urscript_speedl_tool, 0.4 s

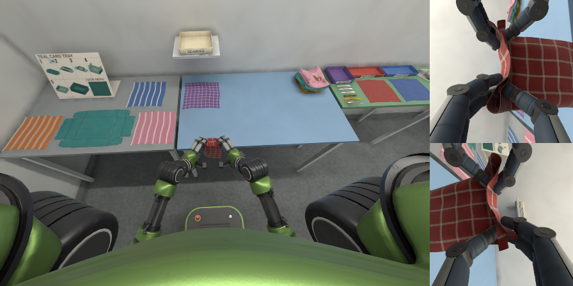R 26 631 354, -54 12 83, 0 -99 14, 0, tips 0 -5 144, 12 7 146, -12 8 146. L -52 638 353, 49 12 86, 0 99 -14, 0, tips 0 6 143, 12 -6 145, -12 -8 145. Base. Camera 1634, 0 88 48, 100 0 0

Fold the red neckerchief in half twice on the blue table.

speedl(in_tool([-0.009, -0.023, 0.014, 0.07, 0.00, 0.04]), a=5) # right
rq_move(254) # right
set_thumb([0.000, 0.000, 0.000]) # right
set_index([0.000, 0.000, 0.000]) # right
set_middle([0.000, 0.000, 0.000]) # right
speedl(in_tool([-0.008, 0.025, 0.015, -0.07, 0.00, -0.04]), a=5) # left
rq_move(255) # left
set_thumb([0.000, 0.000, 0.000]) # left
set_index([0.000, 0.000, 0.000]) # left
set_middle([0.000, 0.000, 0.000]) # left
set_base([0.000, 0.000, 0.000])
